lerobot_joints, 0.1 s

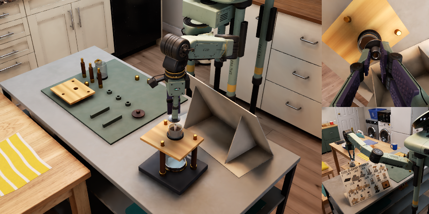R joints -66 111 78 58 77 111 39, 722 342 1058, -1 -1 -100, -58 -82 1, 16. Torso joints 614. Base. Camera 1470 1071 1828, -56 -59 -58, -72 69 -1
{"j1.pos": -66.0, "j2.pos": 111.2, "j3.pos": 78.0, "j4.pos": 58.0, "j5.pos": 76.9, "j6.pos": 111.5, "j7.pos": 38.6, "grip.pos": 13, "t1.pos": 614.2, "forward.pos": 0.0, "left.pos": 0.0, "turn_left.pos": 0.0}

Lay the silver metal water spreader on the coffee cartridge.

{"j1.pos": -64.7, "j2.pos": 111.2, "j3.pos": 79.0, "j4.pos": 55.0, "j5.pos": 78.4, "j6.pos": 110.9, "j7.pos": 40.8, "grip.pos": 7, "t1.pos": 614.3, "forward.pos": -0.2, "left.pos": 0.1, "turn_left.pos": 0.0}
